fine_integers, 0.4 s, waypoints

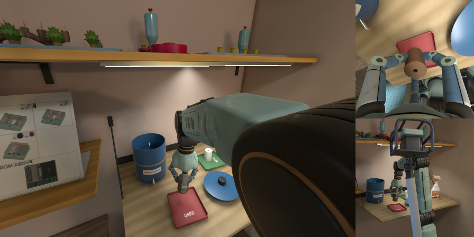R 316 -172 92, 3 3 -100, -99 -16 -4, 33, tips 0 -24 145, 21 12 145, -22 13 146. Base. Head -50 22. Camera 81 139 510, 60 -71 -37, -77 -64 0
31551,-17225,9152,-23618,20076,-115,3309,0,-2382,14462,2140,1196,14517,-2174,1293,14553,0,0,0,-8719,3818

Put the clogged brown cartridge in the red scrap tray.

30063,-17060,5151,-23919,20427,-151,1859,0,343,12921,-1271,-709,12026,1426,-708,11952,11,-2,2,-8712,3819
